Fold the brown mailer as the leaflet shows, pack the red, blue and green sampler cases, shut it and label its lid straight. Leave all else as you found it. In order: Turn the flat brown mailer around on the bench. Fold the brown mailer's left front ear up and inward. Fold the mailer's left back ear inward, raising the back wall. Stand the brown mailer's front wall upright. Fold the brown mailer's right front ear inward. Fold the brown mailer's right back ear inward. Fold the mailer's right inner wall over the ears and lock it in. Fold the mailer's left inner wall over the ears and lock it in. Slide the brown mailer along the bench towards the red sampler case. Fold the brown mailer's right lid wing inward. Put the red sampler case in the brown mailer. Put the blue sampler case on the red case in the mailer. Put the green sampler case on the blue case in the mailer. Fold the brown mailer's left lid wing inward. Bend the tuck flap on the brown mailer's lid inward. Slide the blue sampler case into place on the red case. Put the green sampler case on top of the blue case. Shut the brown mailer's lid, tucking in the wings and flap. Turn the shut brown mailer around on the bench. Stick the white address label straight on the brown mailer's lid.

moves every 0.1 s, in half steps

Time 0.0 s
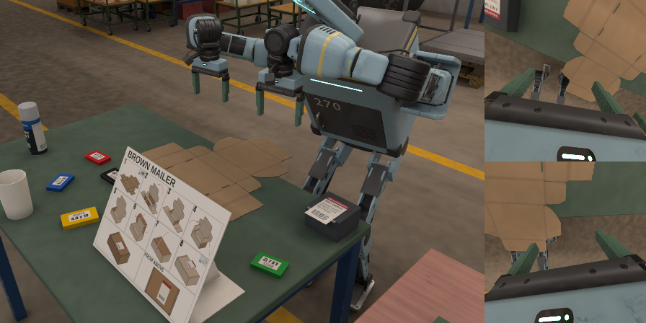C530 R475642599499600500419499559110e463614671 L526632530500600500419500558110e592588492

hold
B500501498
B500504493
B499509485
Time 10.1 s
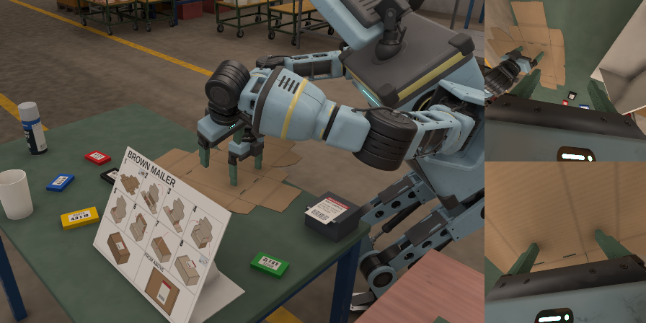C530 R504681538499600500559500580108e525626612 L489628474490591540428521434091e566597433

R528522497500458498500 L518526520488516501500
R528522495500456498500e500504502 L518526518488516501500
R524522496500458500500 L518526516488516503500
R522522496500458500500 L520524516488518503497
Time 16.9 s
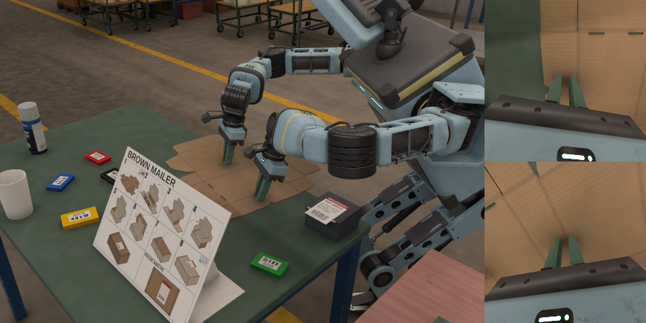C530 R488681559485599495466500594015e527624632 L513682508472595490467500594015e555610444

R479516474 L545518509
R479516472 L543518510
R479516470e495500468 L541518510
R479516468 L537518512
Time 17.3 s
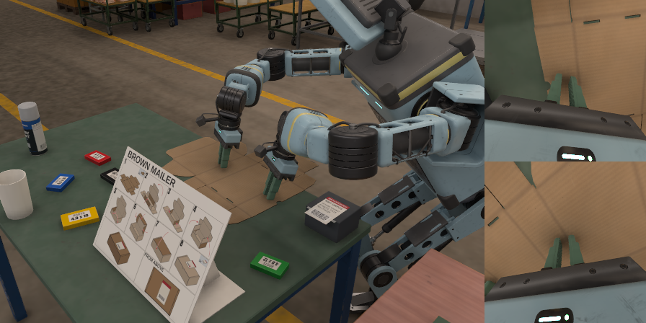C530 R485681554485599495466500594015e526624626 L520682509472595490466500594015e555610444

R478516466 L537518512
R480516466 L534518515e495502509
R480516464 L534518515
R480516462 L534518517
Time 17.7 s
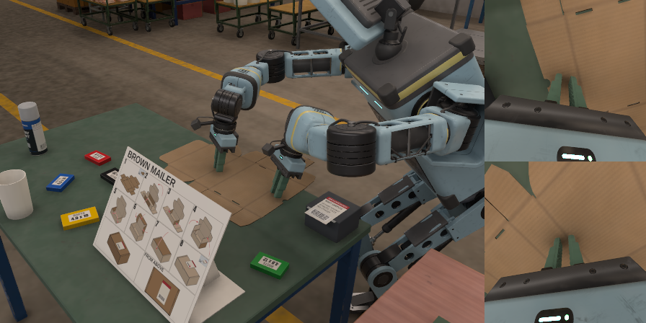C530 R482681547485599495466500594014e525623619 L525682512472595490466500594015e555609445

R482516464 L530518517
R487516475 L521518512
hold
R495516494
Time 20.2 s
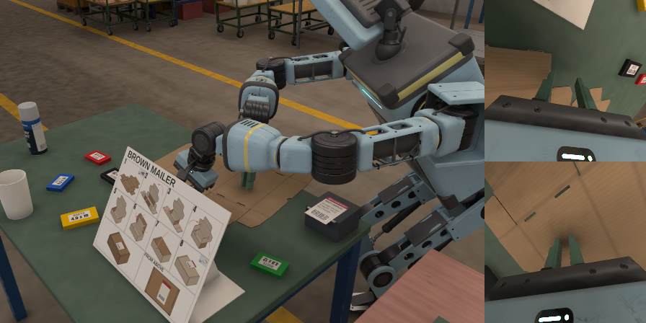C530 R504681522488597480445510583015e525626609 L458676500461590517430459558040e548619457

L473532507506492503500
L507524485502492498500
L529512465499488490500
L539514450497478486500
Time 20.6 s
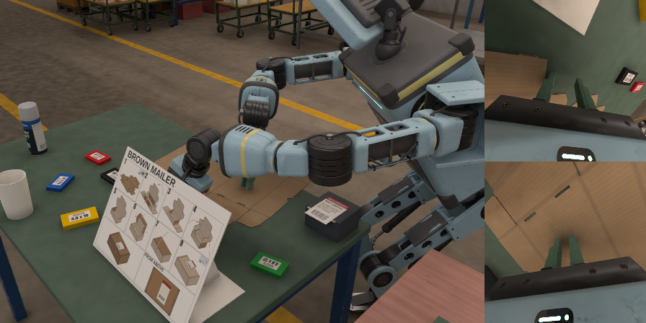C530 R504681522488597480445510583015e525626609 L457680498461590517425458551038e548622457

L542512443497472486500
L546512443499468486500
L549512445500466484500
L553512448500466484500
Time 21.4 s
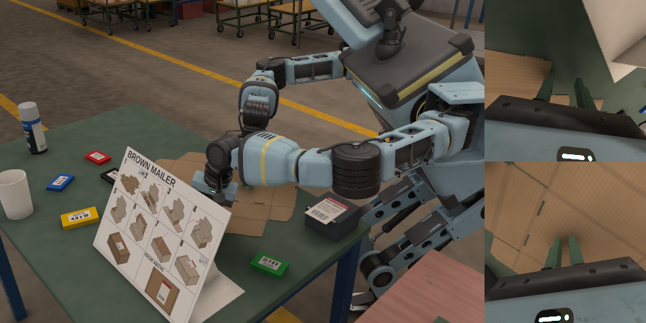C530 R504681522488597480445510583015e525626609 L477681479472596505404472508038e558618439

L559512472505468485500
L556512478505474485500
L547512483505478485500
L531512491503488490500
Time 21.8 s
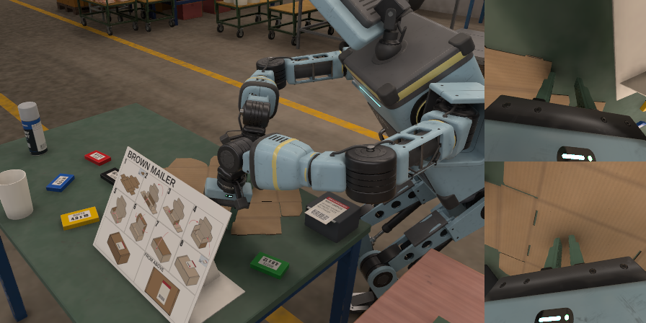C530 R504681522488597480445510583015e525626609 L487682475479598504403480488038e563616433

L518510496501496494500
hold
R498508500
R498504500 L506506499
R498484500 L498482498
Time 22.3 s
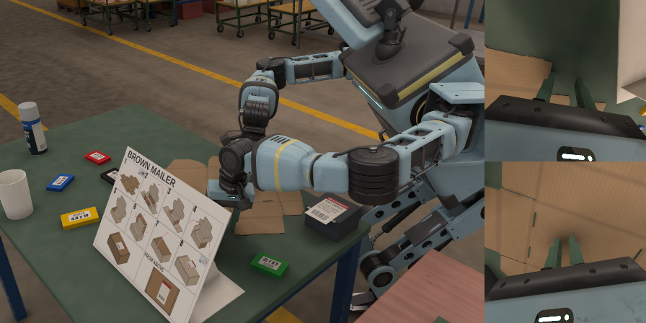C530 R504681522488597480445510583015e525626609 L488682474480598505403481486039e564616433

R497464506502500500540 L496460500498502496508
R497464547512504497540e496468524 L531464513498512496500
R499482589519508492540e497472545 L581490526495522494508
R498494597519508492540e500482554 L606504529493528493500
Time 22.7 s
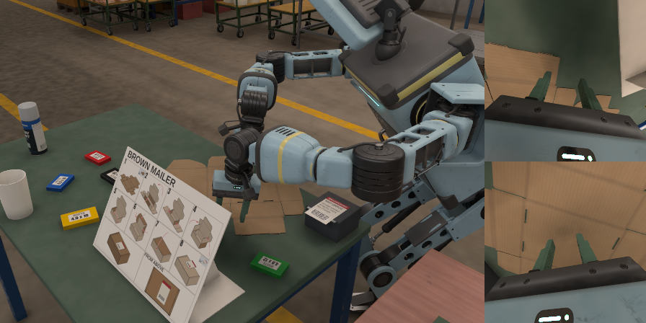C530 R503675531490599488447505585050e525621614 L496676477484599504401484494053e566613430

R495498585516508494540 L610506529495530492507
R491506569510506497540 L608508529495528490500
R489512553504506500532 L606508529495528490505
R494524537502504500500 L593510527495526492500e520492484
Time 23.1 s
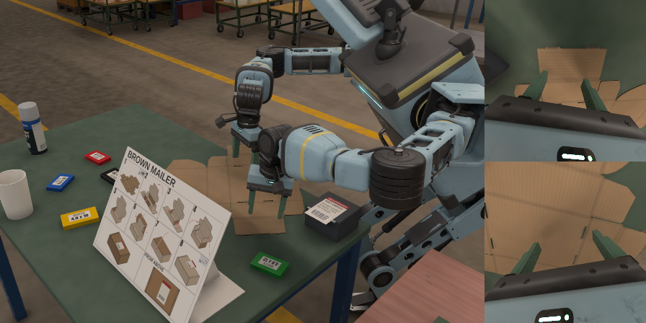C530 R502676547492600495452500588107e525621624 L518678483490599503402490516065e573613424

R496534522 L576516520495520494500
R499546510 L545528511498512496500
R498548504 L519536504
R500534500 L504524500
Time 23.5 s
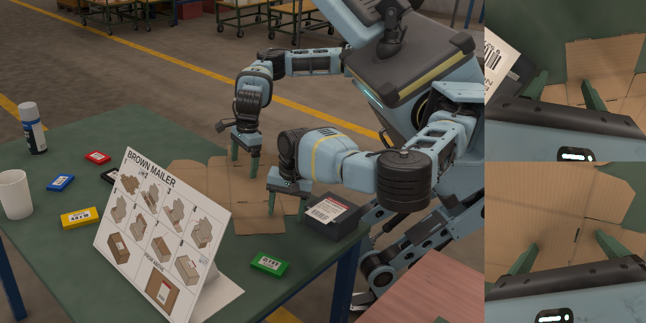C530 R501681550491600496452500588110e526624627 L529682486492600502404492526065e575614423

hold
hold
L497506510
L498504520500498500500
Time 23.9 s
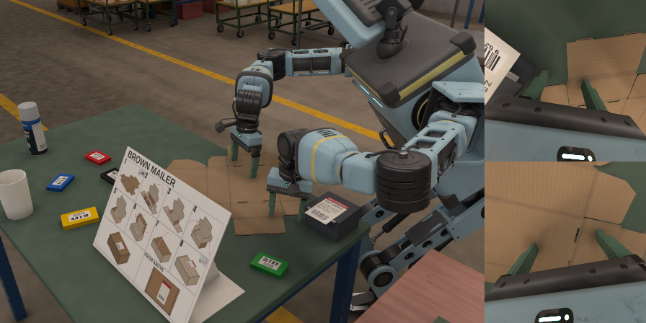C530 R501681550492600496452500588110e526624627 L529683487493600501404493526065e574614423

L496502524
L496500519
L495492509
L497482506
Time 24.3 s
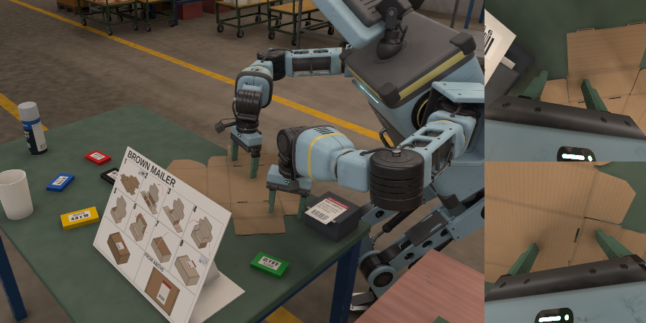C530 R501681550492600496452500588110e526624627 L530682490493600501403493525066e572614425

L495464511
L495460513
L498496496
L498538478502498500500
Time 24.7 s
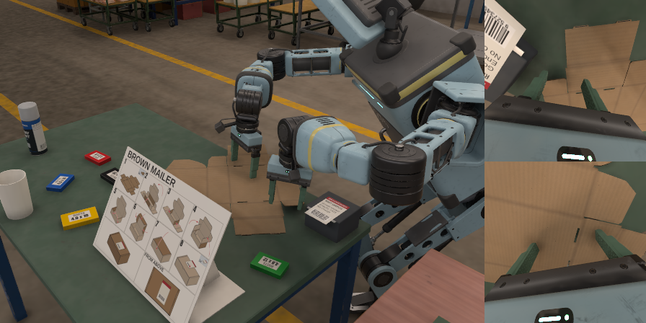C530 R501681550492600496452500588110e526624626 L530677490493600501404493525065e572612425

L497540488
L493516511e487500511
L494488521
L496468517500498500500
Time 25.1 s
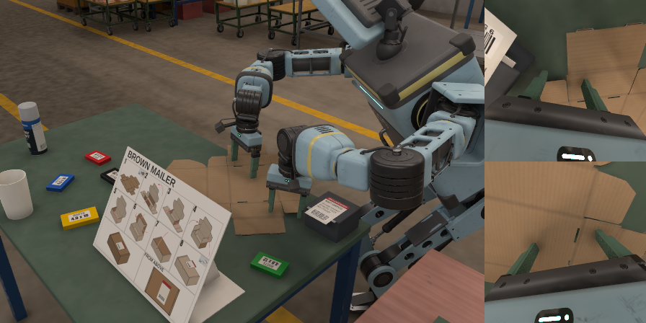C530 R501681550492600496452500588110e526624626 L529681490493600501403493525066e572613425

L497456526502492498500
L496458537502484496500
L493468549502474496500
L494482557504468496500
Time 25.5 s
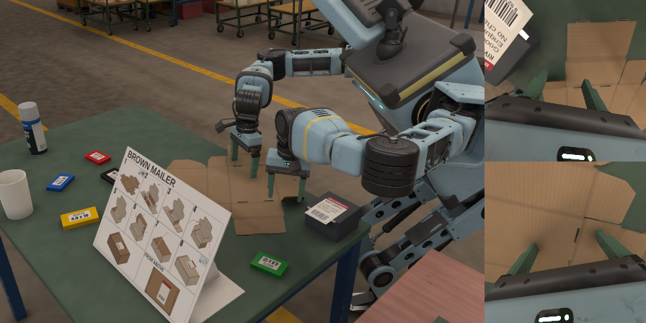C530 R501681550492600496452500588110e526624627 L529671495496600499401496515066e568608429

L494502563516470494500
L494514557524474496500e489514509
L495522549526480497500
L495530547526486497500
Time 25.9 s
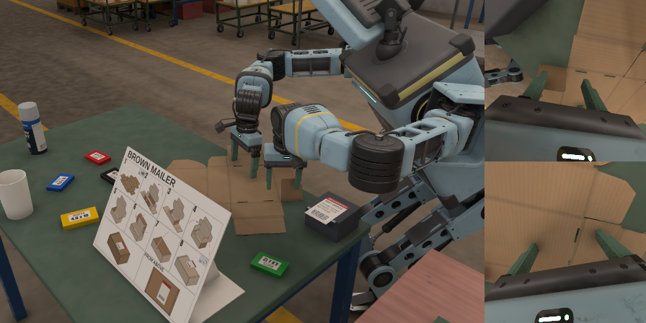C530 R501681550492600496452500588110e526625627 L529673507499599512400499497065e564611433

L494540541516492498500
L495544531
L496538521502500500500
L497522510500500500515
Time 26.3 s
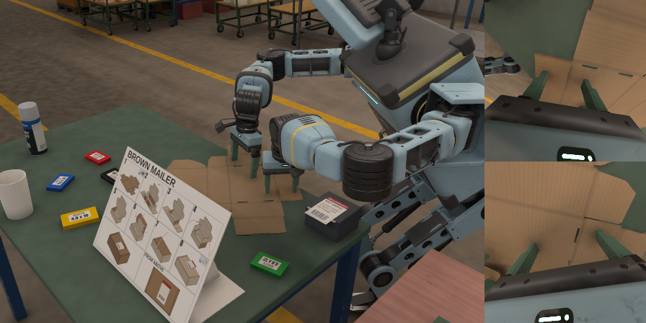C530 R501681550492600496452500588110e526624627 L528681514499598519400500493065e561617435

L502494496494500501500
L505472487488500499528
L508468479484500500500
L509476471482500498512
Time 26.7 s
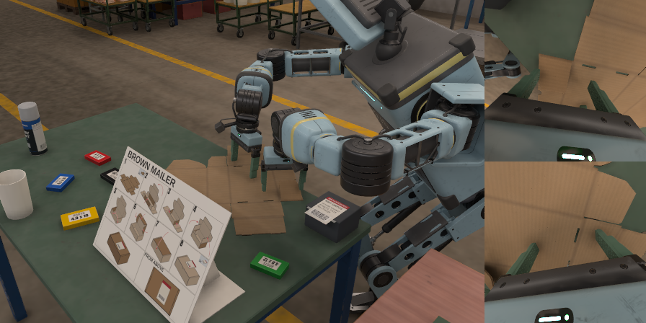C530 R501681550492600496452500588110e526624627 L529677512499599511400499493093e561613436

L510492457482500498500e509476491
L507504453484500498505e511484489
L503506468490500499500
L497502488
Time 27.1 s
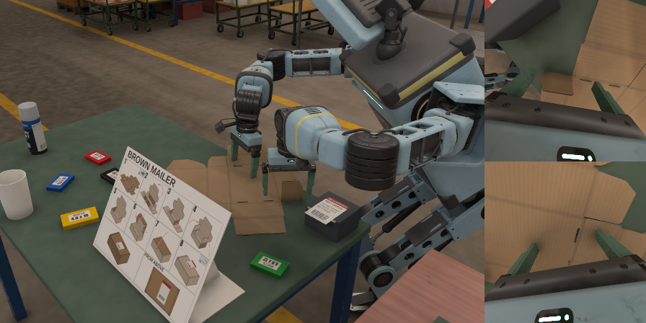C530 R501681550492600496452500588110e526624627 L532676504500600501400500493110e562610435

L486490497498500504500
L476478498499500508500
L470466499500500516500
L468458497498500522500
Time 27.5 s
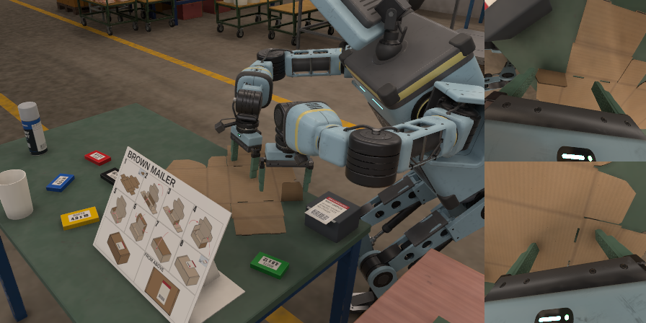C530 R501681550492600496452500588110e526624627 L528671504493600500400493493110e563607435

L460458498498500524500
L451462497500500520500
L443470496499500514500
L439482496499500508500e493486511
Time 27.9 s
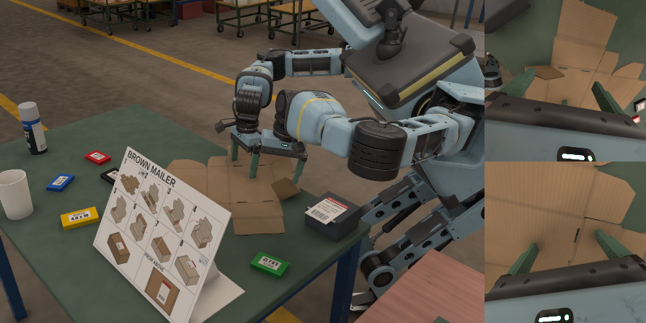C530 R501681550492600496453500588110e526624626 L520663503480598499402479494110e563604435

L437496496
L439506496
L447514495
L455520497
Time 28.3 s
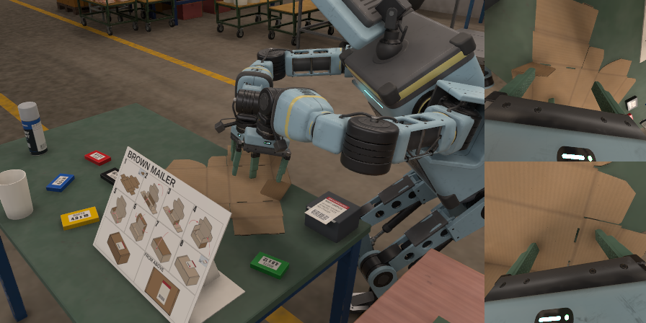C530 R501681550492600496453500588110e526624626 L509662502479598499402479494110e560603438

L462526498500500500500
L463530496501498494487
L455520491503488488500
L446506481503480486478
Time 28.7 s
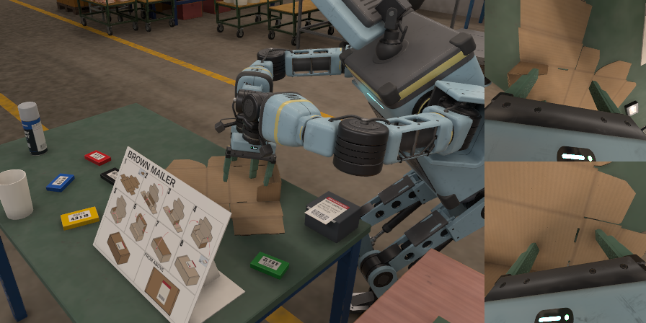C530 R501681550492600496453500588110e526624626 L502665501484599499402484490097e557606442

L454516464504476483500
L471538449504476481486
L480554440504476479500
L482558442504476481494
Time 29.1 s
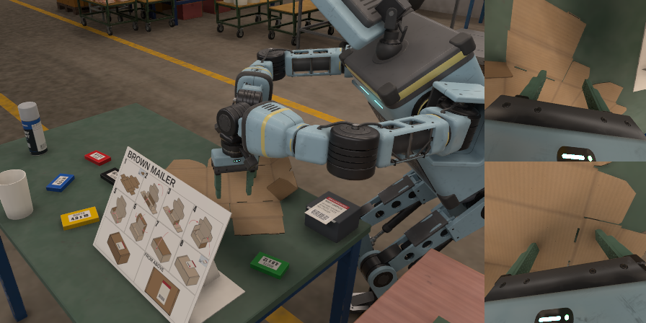C530 R501681550492600496453500588110e526624626 L495671491498600501404499473070e555611444

L487554453503482486500
L491548467501488490500
L492542485501494494500
L495536494
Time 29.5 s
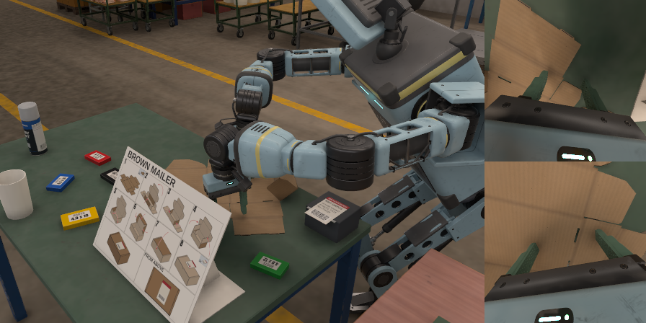C530 R501681550492600496453500588110e526624626 L493681484507600503407507463065e555617445

L498522498
hold
hold
L499506510e495496507
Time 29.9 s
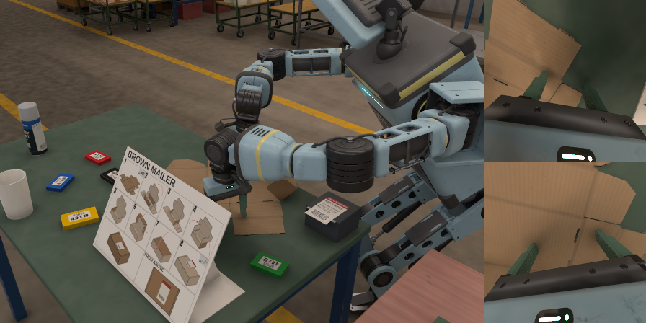C530 R501681550491600496453500588110e526624626 L493683484506600503407506463065e555617444

L498502518e493492511
L498502524
L496500519
L497492510
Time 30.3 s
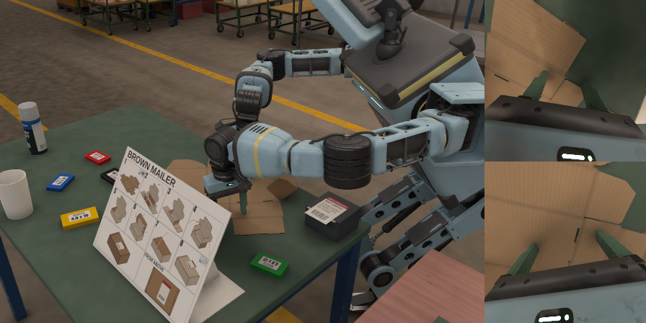C530 R501681550492600496453500588110e526624626 L493682487506600502408507462065e554616446

L497482510
L497466514
L495460515
L498496498
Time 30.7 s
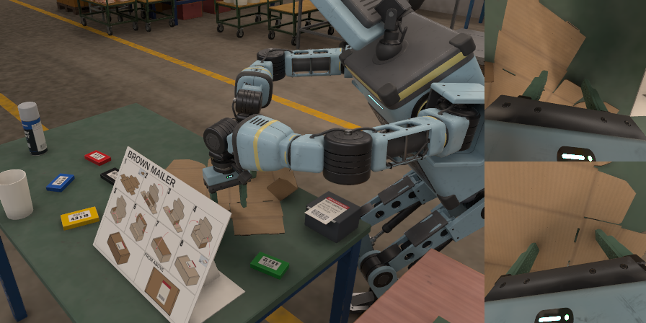C530 R501681550492600496453500588110e526624627 L493676488507600502408507462065e553613447

L498538480
L499544488
L495518513
L496488522
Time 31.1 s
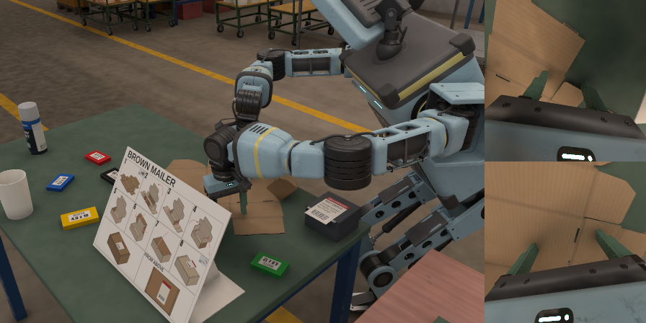C530 R501681550492600496453500588110e526624627 L493682487507600502407507463065e554616446

L496468521500502502500
L495458529502508502500
L494460539502516502500
L493468551500528504500
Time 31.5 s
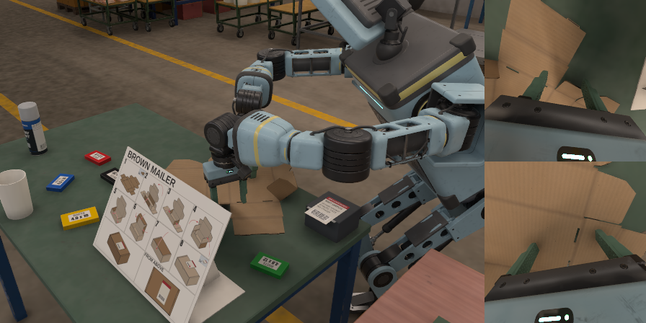C530 R501681550492600496453500588110e526624627 L493675489506600501407506464065e553612448

L494484559503534506500
L494502563513532507500
L494512555521526506500
L493520549525520506500
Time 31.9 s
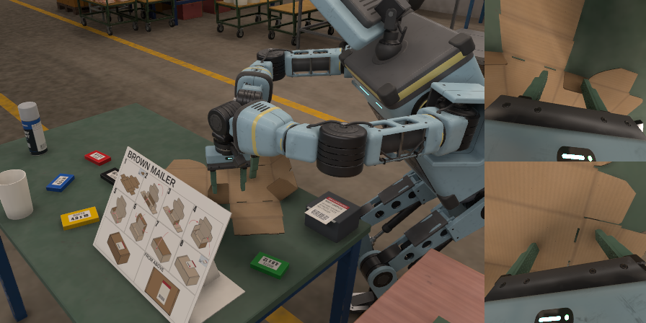C530 R501681550492600496453500588110e526624627 L492671502500600507401501487065e551613451

L495532547525514506500e502526496
L496542539516508502500e500524502
L495544531
L496540521
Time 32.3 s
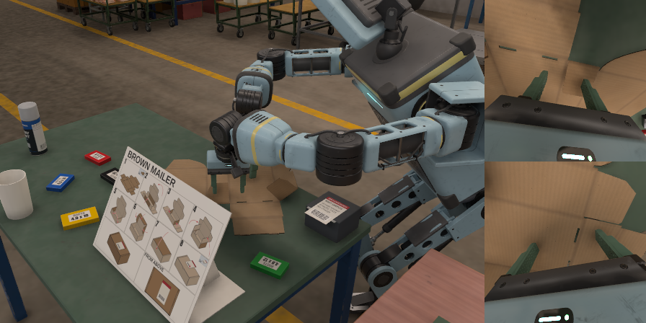C530 R501681550492600496453500588110e526624626 L491679510499598519400500494065e551618452

L495524511500500500515
L494496497494500501500
L491472487488500499520
L488466477484500498500
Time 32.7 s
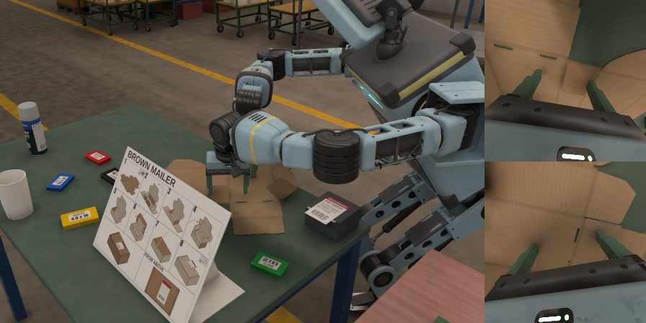C530 R501681550492600496453500588110e526624626 L490678510498599514400499494093e550617454

L489476469484500498512
L490494457482500498500
L491506451482500498505
L493508467
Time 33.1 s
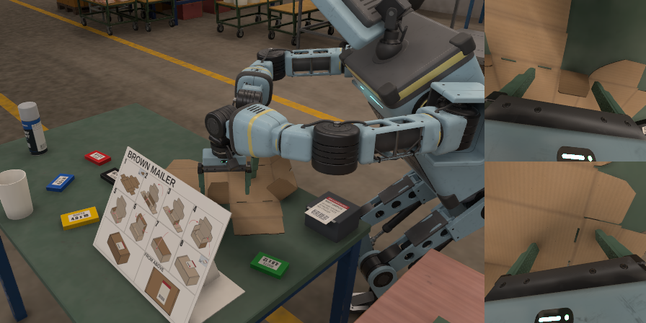C530 R501681550492600496453500588110e526624626 L489675502500600502400500494110e549614455

L497502488
L508490499500500496500
L520478502499500492500
L524466502500500484500
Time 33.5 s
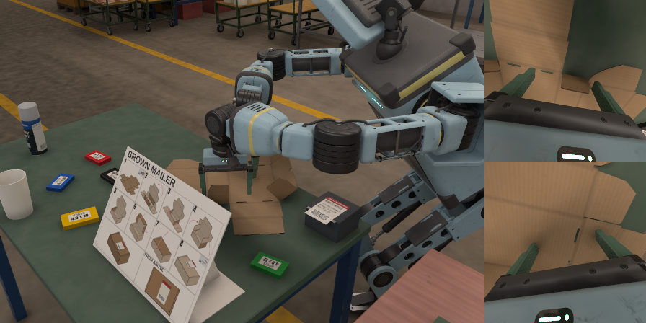C530 R501681550492600496453500588110e526624626 L491673501503600500400503494110e550612454

L524460502502500476500
L526462503501500474500
L528468503502500478483
L532484501500500482500
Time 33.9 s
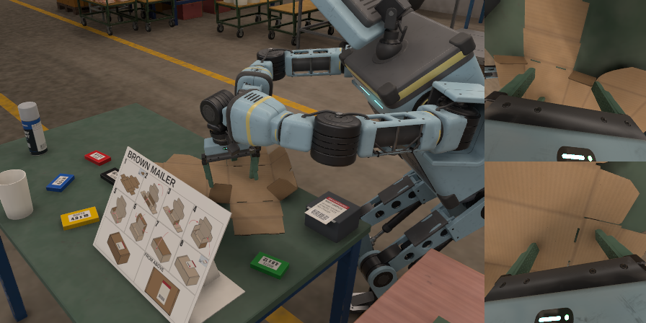C530 R501681550492600496453500588110e526624626 L496664501517599502402517493110e549609456

L536496500501500488466
L540508502
L538518500499502492477
L536524500499502488500e507502487
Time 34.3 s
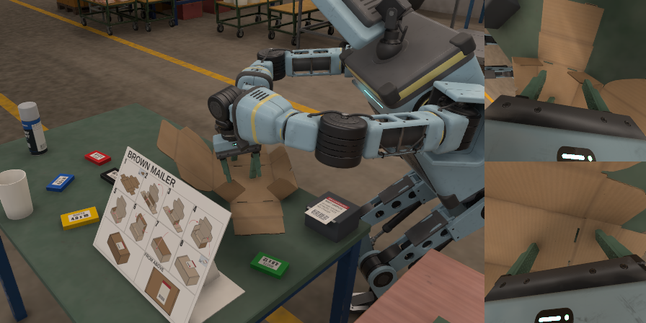C530 R501681550492600496453500588110e526624626 L503662502520598502402520494062e551608452

L536524502500500484500e501508494
L534528501500500484500e501512494
L528534499501500486500e501516494
L514540499501500488500e498522500
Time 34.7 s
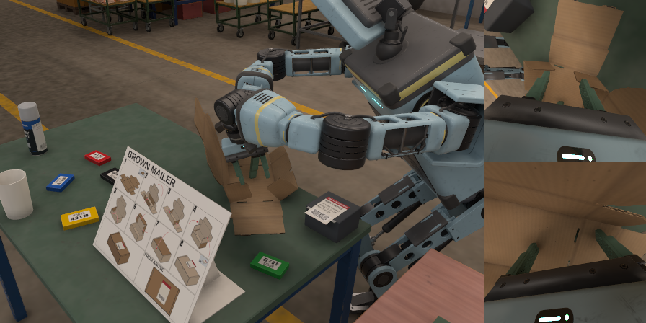C530 R501681550491600495453500588110e526624626 L510664502527596502404527494057e552608450

L502546498501498488500
L496544496
hold
hold
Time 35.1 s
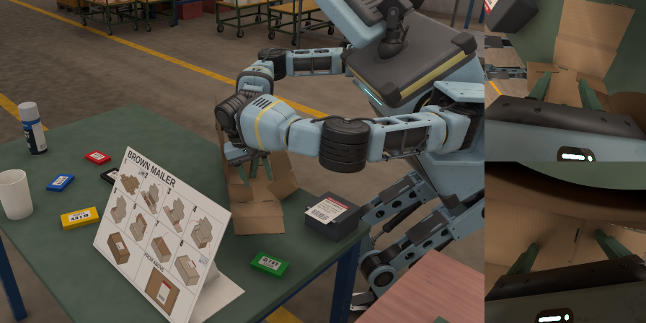C530 R501681550491599495453500588110e526624626 L512665503531595503405531494054e552610451

hold
L489536495499498490500
L492536497500498482500
L496536496500498480500
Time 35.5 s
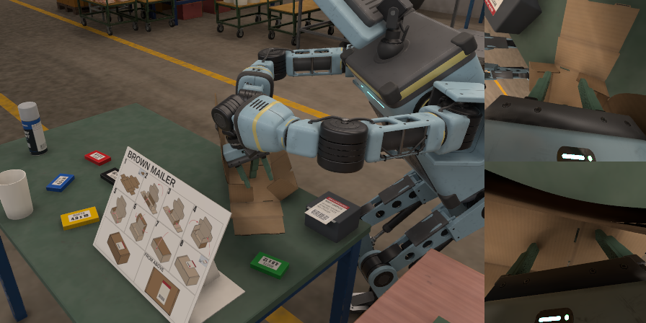C530 R501681550491599495453500588110e526624627 L513666503537593503407537494054e551611452

L498536496500498480500
L496536496501500486500
hold
hold
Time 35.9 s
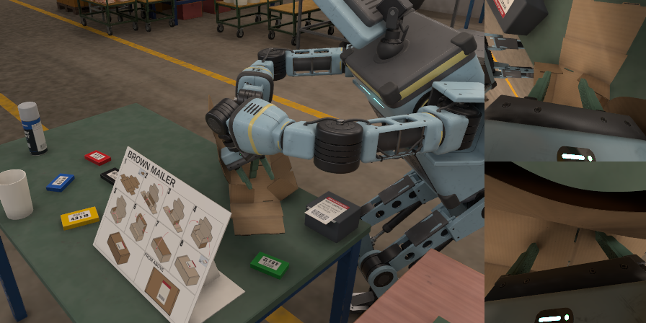C530 R501681550491599495453500588110e526624627 L514666503544590504410544495054e549612454

R510498501502502498493 L491534495498498496500
R522466500500508498486e499474506 L493532495497498494500
R534450497498520504500
R548458495499530508494
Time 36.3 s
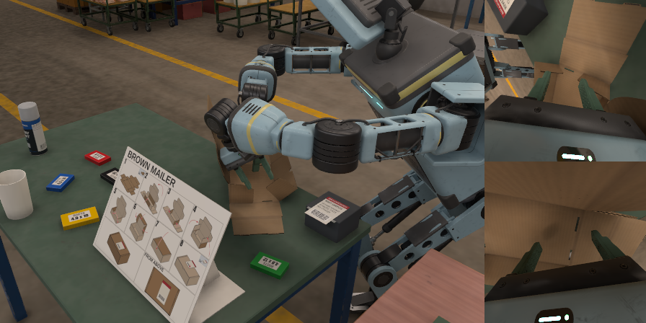C530 R506675550490599496459500591096e526620628 L513666503544590504411545495055e549612455

R556470496497534510500 L497534494498500496497
R554474496497534510493
R556476496497536510500
R558474496497534510500 L502532496499498494504
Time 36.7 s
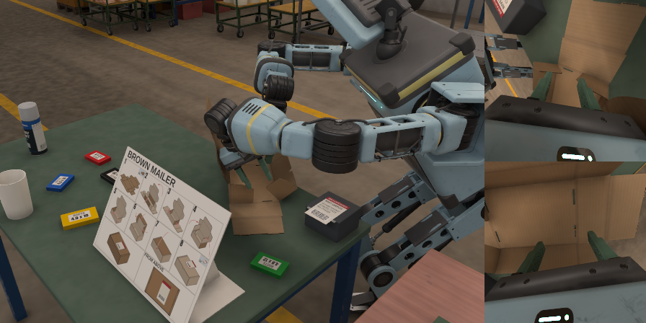C530 R519669550480598497484499599083e526617628 L513666503544590504410544495049e549612455

R566482499497528512500e498480478
R576492500500518516500e495480474
R587502503500508518500e496486462 L502532496
R587512505500504520500
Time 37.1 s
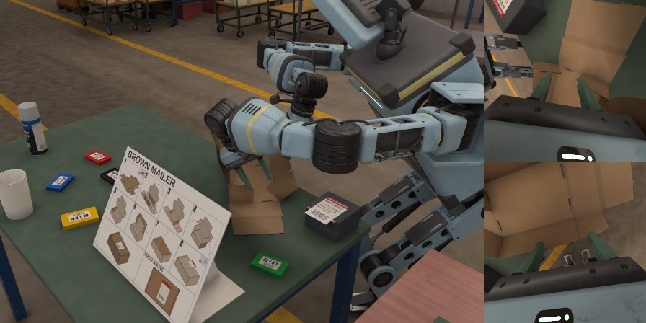C530 R536666550468595499498500600083e525613622 L513666503544590504410544495050e549612454

R553548505500502516500
R512578501499500510500
R476558498
R453516495502500498500e500500518
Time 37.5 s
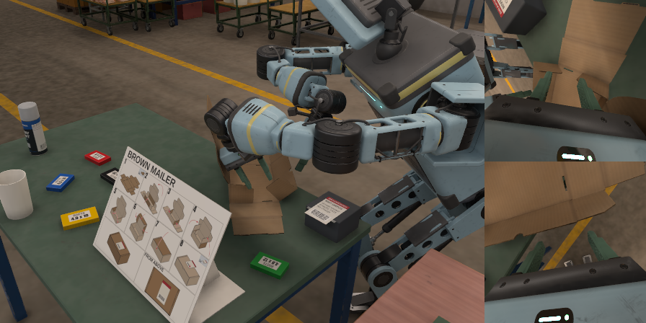C530 R541677551459591499499500600083e525620617 L513666503544590504410544495050e549612454

R449482495501500488500e501480532
R453468495500500478500
R455470497501500470500 L502534496498500496500
R457482496500500464500 L502536496498500502500
